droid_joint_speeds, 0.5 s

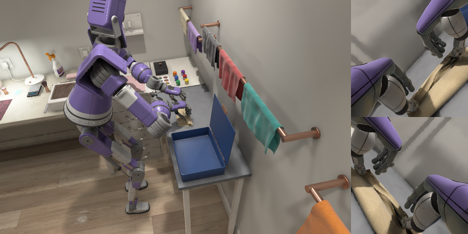R joints 64 26 -100 107 -23 -73 87, 414 17 765, 36 0 -93, 88 33 34, 17, tips 15 31 124, 21 63 126, 4 63 125, -13 63 122. L joints 26 49 -54 115 -27 -43 67, 412 145 765, 37 0 -93, -88 32 -35, 18, tips 15 -30 125, 21 -63 125, 4 -63 125, -13 -63 121. Torso joints 460. Base. Camera 232 -1137 1757, 8 75 -65, 99 -16 -6

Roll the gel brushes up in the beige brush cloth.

[0.21, 0.05, 0.13, 0.10, 0.72, 0.05, -0.20, 0.81, 0.000, 0.000, 0.000, 0.000, 0.000, 0.000, 0.000, 0.000, 0.000, 0.000, 0.000, 0.000, 0.40, 0.09, -0.12, 0.08, 0.93, -0.27, -0.37, 0.81, 0.000, 0.000, 0.000, 0.000, 0.000, 0.000, 0.000, 0.000, 0.000, 0.000, 0.000, 0.000, 0.000, 0.000, 0.000, 0.000]
